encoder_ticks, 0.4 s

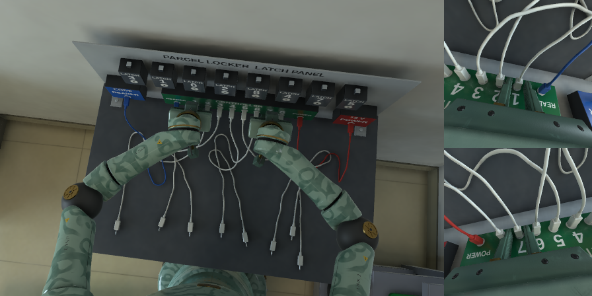R joints 63 20 -68 80 58 -89 82, 621 -110 109, 53 -1 -85, 0 100 -1, 25. L joints 62 19 -65 79 56 -90 81, 622 107 109, 53 1 -85, 0 100 1, 25. Torso joints 360. Base. Camera 293 -19 1203, 20 3 -98, 13 -99 0
2765,2276,1276,2959,2703,1038,2981,25,2749,2262,1305,2952,2691,1023,2968,25,360,0,0,2048

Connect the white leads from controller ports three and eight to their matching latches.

2764,2321,1264,3064,2735,997,3010,25,2745,2308,1292,3064,2727,979,2996,25,361,-1,0,2048
